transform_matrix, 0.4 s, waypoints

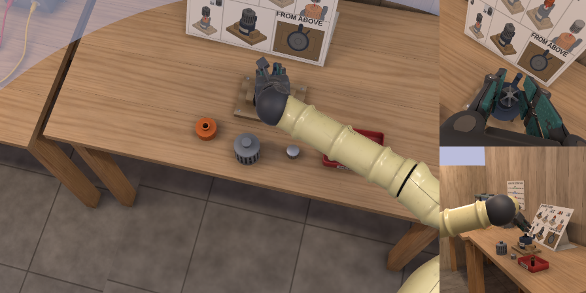R 790 244 155, 60 39 -69, 54 -84 0, 33. Camera 148 -124 1507, 28 26 -92, 52 -85 -8
matrix: 0.581 0.545 0.604 0.790 0.378 -0.839 0.392 0.244 0.720 0.001 -0.694 0.155; gripper: 0.033

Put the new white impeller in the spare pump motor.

matrix: 0.582 0.545 0.604 0.789 0.378 -0.839 0.392 0.245 0.720 0.000 -0.694 0.151; gripper: 0.024
